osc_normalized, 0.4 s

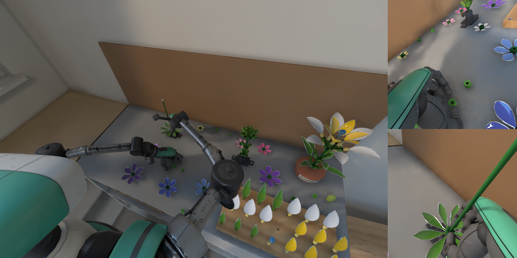R 662 -47 46, -6 31 -95, 98 22 0, 3, tips 18 33 107, 18 58 108, 7 45 63, -10 43 56, -22 42 50. L 463 -109 3, -23 -22 -95, -70 71 1, 12, tips 17 -28 107, 18 -66 108, 6 -44 74, -10 -40 66, -22 -39 60. Base. Camera 101 -352 761, 61 20 -76, 19 -98 -10

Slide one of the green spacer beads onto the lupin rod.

[0.000, 0.000, 0.000, 0.000, 0.000, 0.000, 1.00, 0.005, 0.010, -0.003, 0.006, -0.006, -0.006, 0.000, 0.000, 0.000, 0.000, 0.000, 0.000, 0.000, 0.000, 0.000, 0.002, 0.003, -0.051, 0.000, 0.000, 0.000, 0.76, 0.000, 0.000, 0.000, 0.000, 0.000, 0.000, 0.000, 0.000, 0.000, 0.000, 0.000, 0.000, 0.000, 0.000, 0.000, 0.000, 0.000, 0.000]
